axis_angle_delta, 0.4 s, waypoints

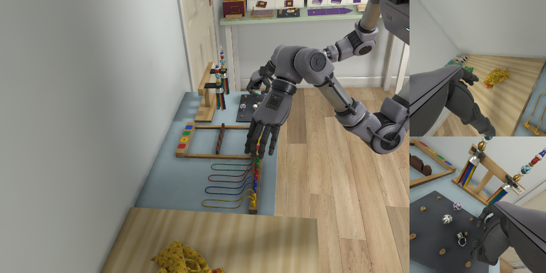R 434 -464 50, 5 -1 -100, 95 -32 5, 11, tips 15 28 108, 23 65 110, 5 43 74, -11 40 66, -27 38 59. L 560 266 330, 9 0 -100, -67 -74 -7, 96, tips 15 12 123, 26 -105 124, 5 -106 125, -16 -106 122, -40 -102 103. Base. Camera 711 1066 934, 0 -82 -58, -99 8 -11

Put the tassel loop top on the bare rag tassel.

right position: -1.2 0.4 0.0; rotation: 0.01 0.00 -1.00 25.1; gripper: 1.4; thumb: 0.0 -0.2 0.1; index: 0.0 0.2 0.0; middle: 0.0 0.0 0.0; ring: 0.0 0.0 0.0; little: 0.0 0.0 0.0
base: 0.0 0.0 0.0
